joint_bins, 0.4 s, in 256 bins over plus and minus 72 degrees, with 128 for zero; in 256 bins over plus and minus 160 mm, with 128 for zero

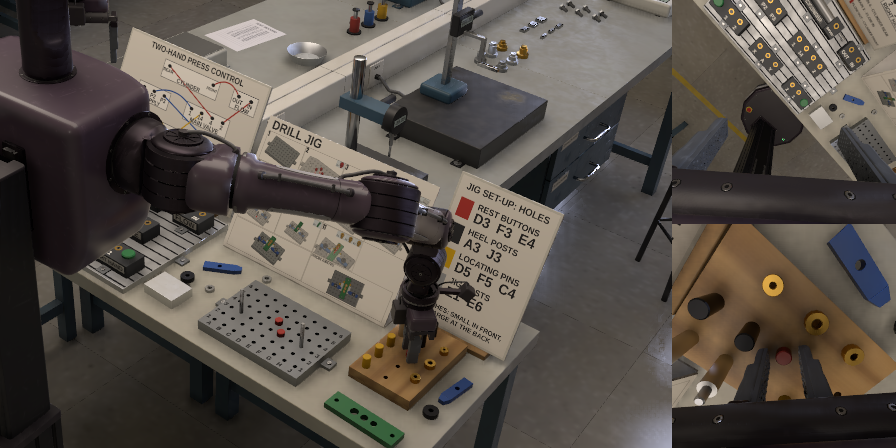R joints 80 62 -118 74 -54 5 -26, 458 -465 39, 0 0 -100, -76 -64 0, 28. L joints 166 49 -136 124 -83 46 -172, 367 249 454, 0 0 -100, 64 -77 0, 110. Torso joints 875. Base. Camera -858 -992 1274, 73 39 -57, 52 -85 8

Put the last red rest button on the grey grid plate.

128 127 128 127 128 129 128 17 128 128 128 128 128 128 128 255 128 128 128 128
